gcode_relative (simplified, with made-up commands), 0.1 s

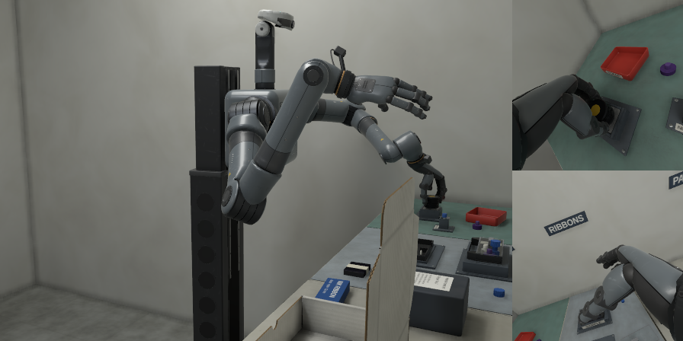R 489 -316 1186, 56 65 -51, 80 -58 14, 96, tips 17 -13 122, 29 106 123, 6 107 125, -18 107 121. L 571 256 844, 0 -2 -100, -71 -71 1, 41, tips 16 -18 124, 26 -76 124, 6 -75 124, -14 -43 56. Base. Camera 542 -1565 1232, -31 94 -17, 95 32 0

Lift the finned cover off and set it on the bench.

T2 G91 G1 X0.0 Y0.0 Z4.5 A0.3 B0.1 C0.0 S25.4
